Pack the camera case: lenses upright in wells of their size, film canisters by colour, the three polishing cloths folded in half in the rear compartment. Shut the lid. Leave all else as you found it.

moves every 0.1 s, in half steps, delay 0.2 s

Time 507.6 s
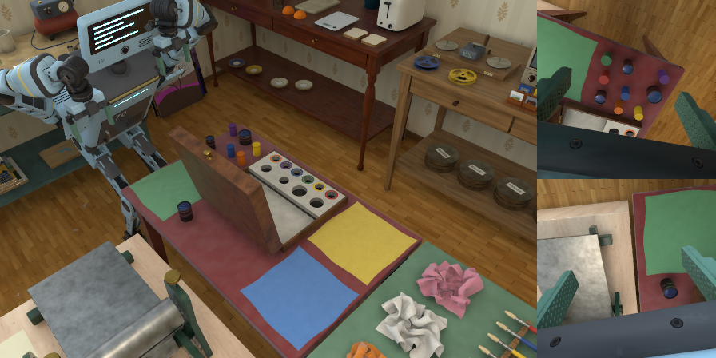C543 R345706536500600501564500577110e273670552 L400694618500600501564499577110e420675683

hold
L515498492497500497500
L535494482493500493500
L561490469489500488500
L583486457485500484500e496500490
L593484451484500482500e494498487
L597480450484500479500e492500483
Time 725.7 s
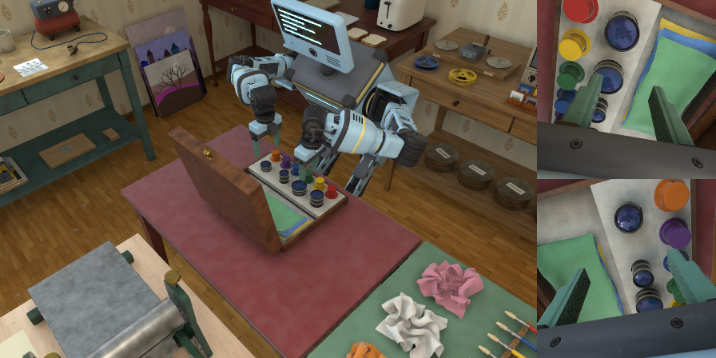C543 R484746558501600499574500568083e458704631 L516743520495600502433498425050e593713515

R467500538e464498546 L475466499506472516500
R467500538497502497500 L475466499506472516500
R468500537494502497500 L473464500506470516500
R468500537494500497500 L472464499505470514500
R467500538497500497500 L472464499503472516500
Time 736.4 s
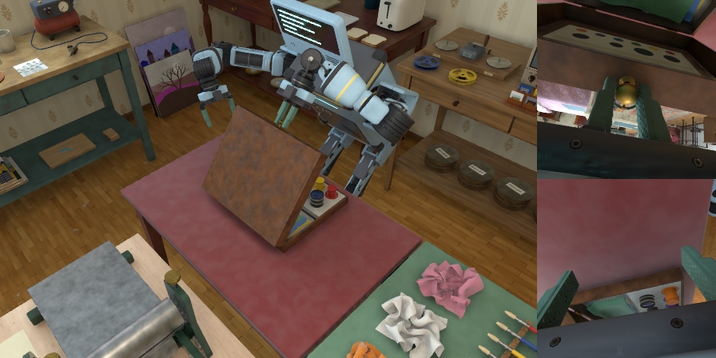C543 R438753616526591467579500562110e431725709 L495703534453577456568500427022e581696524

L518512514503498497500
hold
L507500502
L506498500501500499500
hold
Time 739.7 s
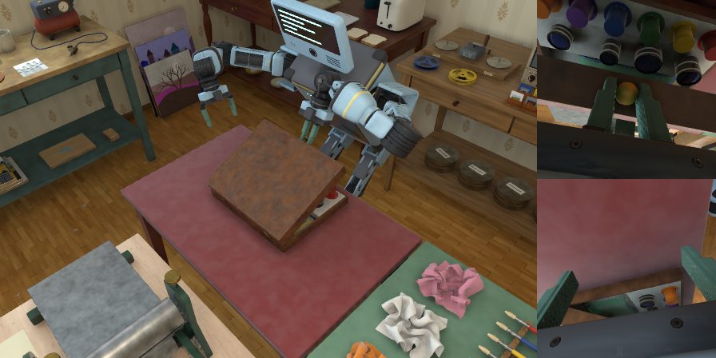C543 R438753616526591467579500562110e431725709 L517735555468590469568500427022e587706518

L509524510503500497500
L509528510503500497500
L509528510504500496500
L509528510504500496500e504508496
L508530509504500496500e503508497
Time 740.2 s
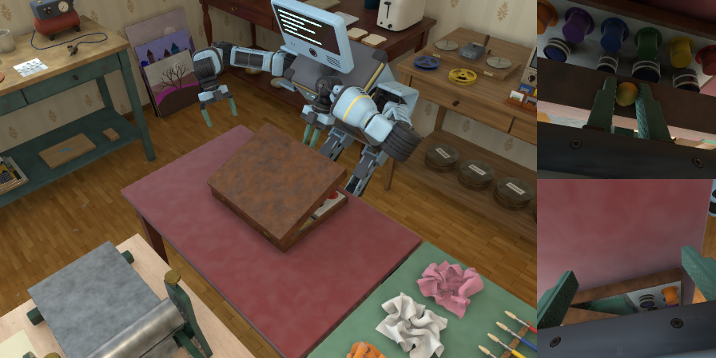C543 R438753616526591467579500562110e431725709 L519742557469590471568500427022e587709517

L508528509
L507528507503500497500
L507528507504500496500
L507528507504500496500
L507530507
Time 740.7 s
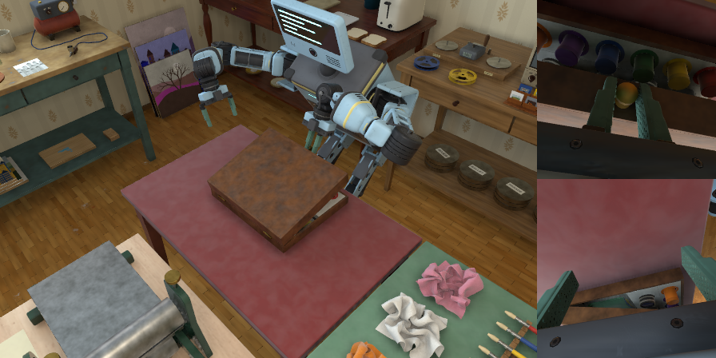C543 R438753616526591467579500562110e431725709 L521750559472592474568500427022e588712516

L504530507502502496500
L504530507503500494500
L504528507504500496500
L503522506
L501514504503500497500
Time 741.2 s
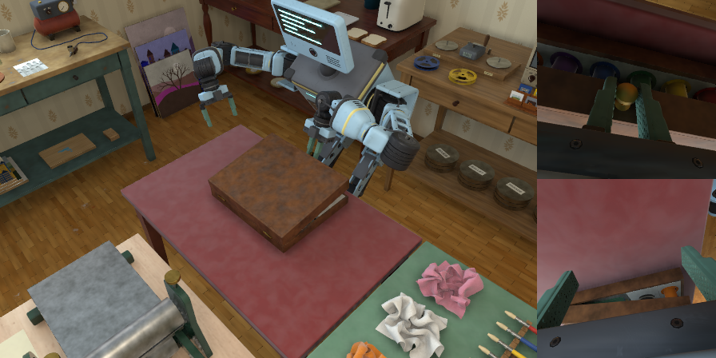C543 R438753616526591467579500562110e431725709 L523758560475594476568500427022e587716515

L500508503
L500502503
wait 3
L500500503
L501504501
L501508501
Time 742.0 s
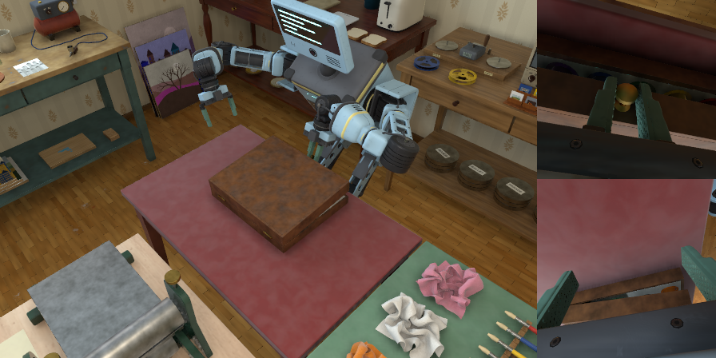C543 R438753616526591467579500562110e431725709 L523762561476594478568500427022e587719515

L501508501501502499500
L501508501
L501510501501500499500
L501510501501500499500
L501510501
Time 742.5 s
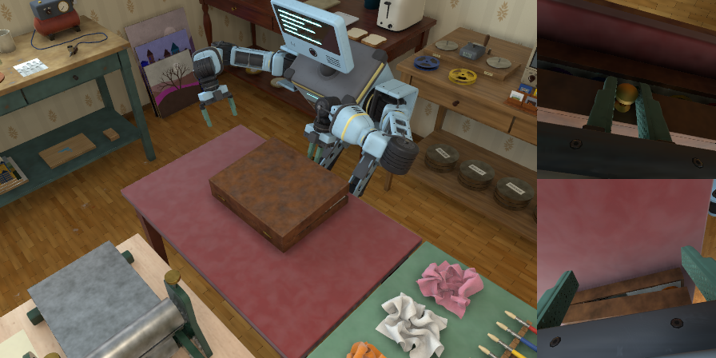C543 R438753616526591467579500562110e431725709 L523764561476595478568500427022e587720515

L501508501501500499500
L501508501
L501510501501500499500e501496501
L501510501e501496501
L501508501501500499500e500502500
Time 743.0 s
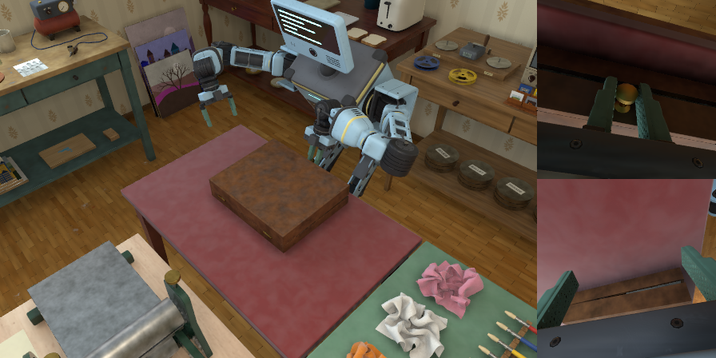C543 R438753616526591467579500562110e431725709 L524767561477595479568500427022e587722514

L501510501
L501510501503500497500
R500500500 L500500500501500499500
hold
hold
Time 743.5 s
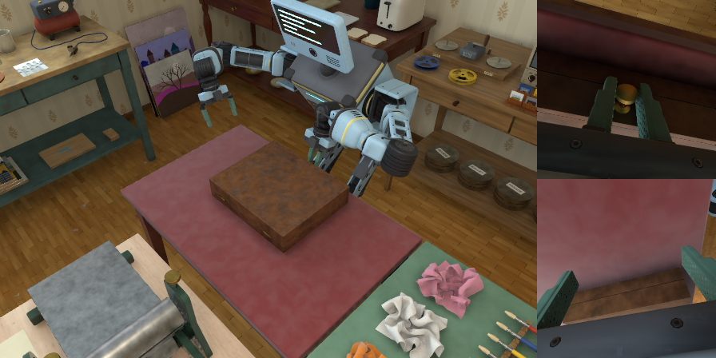C543 R438753616526591467579500562110e431725709 L524769561478595480568500427022e587722514

hold
hold
hold
L500500500500500500538
hold
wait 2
